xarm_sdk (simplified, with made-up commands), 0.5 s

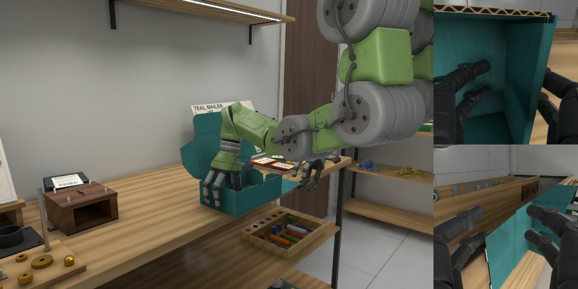R 410 -233 19, 0 82 -58, 0 58 82, 50, tips 18 -33 147, 18 33 147, -18 33 147, -18 -33 146. L 484 112 24, 0 26 -97, -1 97 26, 38, tips 18 28 147, 18 -27 147, -18 -27 147, -18 28 146. Base. Camera -120 741 377, 68 -70 -20, -72 -70 -1
right.set_servo_cartesian([409.7, -233.2, 19.5, 125.1, 0.1, -179.9])
right.set_gripper_position(338)
right.move_thumb(18.4, -33.1, 147.0)
right.move_index(18.4, 33.0, 146.7)
right.move_middle(-18.4, 32.6, 146.7)
right.move_ring(-18.4, -32.8, 146.5)
left.set_servo_cartesian([484.1, 111.6, 24.0, 165.0, 0.2, -179.6])
left.set_gripper_position(257)
left.move_thumb(18.5, 27.5, 146.7)
left.move_index(18.4, -26.5, 146.6)
left.move_middle(-18.4, -26.9, 146.6)
left.move_ring(-18.4, 27.8, 146.3)
base.move(0.0, 0.0, 0.0)

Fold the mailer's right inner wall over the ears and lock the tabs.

right.set_servo_cartesian([429.6, -211.3, 84.9, 119.0, 0.2, -182.4])
right.move_index(18.4, 33.3, 146.8)
right.move_middle(-18.4, 32.6, 146.3)
right.move_ring(-18.4, -32.7, 146.7)
left.set_servo_cartesian([482.5, 112.5, 16.2, 164.7, 0.0, -179.5])
left.set_gripper_position(331)
left.move_thumb(18.5, 27.8, 146.7)
left.move_index(18.4, -37.4, 148.4)
left.move_middle(-18.4, -37.0, 148.6)
left.move_ring(-18.4, 27.2, 146.6)
